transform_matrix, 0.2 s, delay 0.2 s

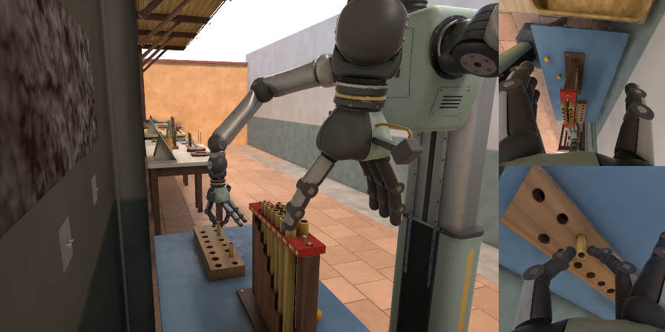R 464 -479 96, 0 1 -100, -78 62 1, 15, tips 0 -18 145, 23 102 130, 0 15 146, -23 102 129. L 476 355 416, -1 -17 -99, 100 -1 -1, 126, tips 0 76 145, 23 -74 147, 0 -74 147, -23 -74 147. Base. Camera 728 721 567, -30 -93 -20, -95 31 0
right matrix: -0.620 -0.785 -0.003 0.464 -0.785 0.620 0.012 -0.479 -0.008 0.010 -1.000 0.096; gripper: 0.015; thumb: 0.000 -0.018 0.145; index: 0.023 0.102 0.130; middle: 0.000 0.015 0.146; ring: -0.023 0.102 0.129
left matrix: 0.005 1.000 -0.013 0.476 0.986 -0.007 -0.167 0.355 -0.167 -0.012 -0.986 0.416; gripper: 0.126; thumb: 0.000 0.076 0.145; index: 0.023 -0.074 0.147; middle: 0.000 -0.074 0.147; ring: -0.023 -0.074 0.147
base: 0.000 0.000 0.000

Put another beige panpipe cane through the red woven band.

right matrix: -0.620 -0.785 -0.002 0.463 -0.785 0.620 0.011 -0.479 -0.008 0.008 -1.000 0.097; gripper: 0.000; thumb: 0.000 -0.015 0.145; index: 0.023 0.103 0.129; middle: 0.000 0.011 0.146; ring: -0.023 0.103 0.130
